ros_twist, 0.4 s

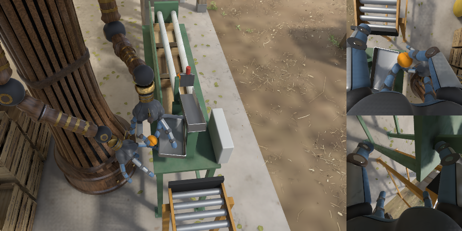R 568 -61 -17, 59 28 -75, 80 -34 50, 195, tips 0 -110 179, 110 0 179, 0 109 179, -109 0 179. L 627 -47 275, 34 -25 -91, 2 -96 28, 40, tips 0 30 178, 116 0 177, 0 -30 178, -116 0 177. Camera 1063 -503 1221, -36 50 -78, 79 62 3

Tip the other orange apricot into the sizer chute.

right_twist: {linear: {x: 0.000, y: 0.000, z: 0.000}, angular: {x: 0.00, y: 0.00, z: 0.00}}
right_gripper: {position: 0.195}
right_thumb: {thumb_x: 0.000, thumb_y: 0.000, thumb_z: 0.000}
right_index: {index_x: 0.000, index_y: 0.000, index_z: 0.000}
right_middle: {middle_x: 0.000, middle_y: 0.000, middle_z: 0.000}
right_ring: {ring_x: 0.000, ring_y: 0.000, ring_z: 0.000}
left_twist: {linear: {x: 0.034, y: 0.061, z: 0.096}, angular: {x: -0.05, y: -0.09, z: 0.22}}
left_gripper: {position: 0.026}
left_thumb: {thumb_x: 0.000, thumb_y: 0.000, thumb_z: 0.000}
left_index: {index_x: 0.000, index_y: 0.000, index_z: 0.000}
left_middle: {middle_x: 0.000, middle_y: 0.000, middle_z: 0.000}
left_ring: {ring_x: 0.000, ring_y: 0.000, ring_z: 0.000}
